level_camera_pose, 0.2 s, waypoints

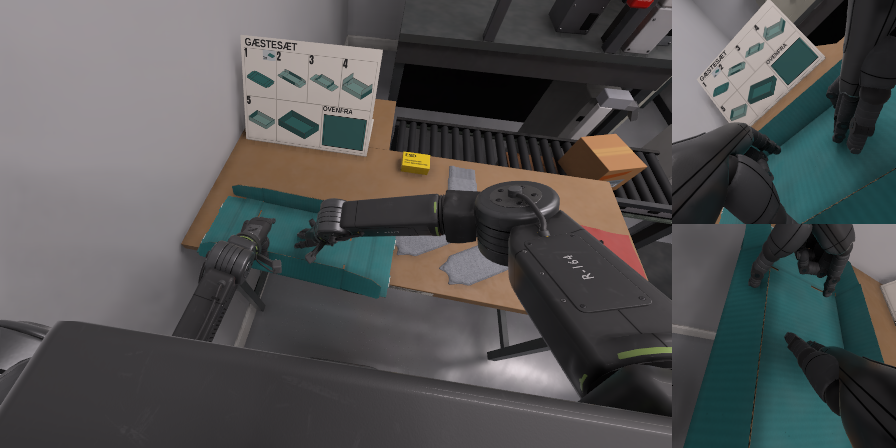R -35 656 305, 22 95 -23, -66 31 69, 29, tips 48 87 63, 17 125 76, 6 131 82, -25 110 74, -33 102 73. L -170 629 339, 2 97 23, -11 23 -97, 61, tips 12 11 102, 13 -89 104, 5 -37 62, -8 -33 55, -18 -33 50. Base. Head 8 59. Camera 1474, 0 85 52, 100 0 0
R491664326522595477434531569029t500500500i500500500m500500500r500500500l500500500 L458657335502597523489523403061t500500500i500500500m500500500r500500500l500500500 B500500500 E500500

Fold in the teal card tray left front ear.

R492665326524594474435535567025i499500501m502493507l500501499 L457656333502597524490524404057t506495501l501500499
